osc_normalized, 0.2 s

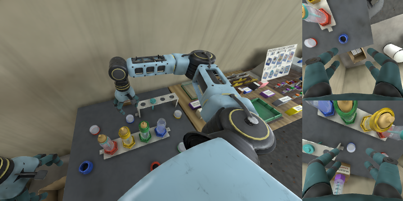R 440 -159 210, 1 2 -100, 0 100 2, 60, tips 19 -38 131, 19 38 131, -19 38 131, -19 -38 131. L 345 199 221, 0 -1 -100, -78 63 0, 66, tips 19 41 131, 19 -41 131, -19 -41 131, -19 41 131. Base. Camera 114 -49 630, 51 -41 -76, -63 -78 0

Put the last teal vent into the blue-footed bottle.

[0.049, -0.292, -0.058, 0.002, 0.008, 0.002, -0.10, 0.000, 0.000, 0.000, 0.000, 0.000, 0.000, 0.000, 0.000, 0.000, 0.000, 0.000, 0.000, 0.000, 0.000, 0.000, 0.000, 0.000, 0.000, -0.18, 0.000, 0.000, 0.000, 0.000, 0.000, 0.000, 0.000, 0.000, 0.000, 0.000, 0.000, 0.000, 0.000, 0.000, 0.000]
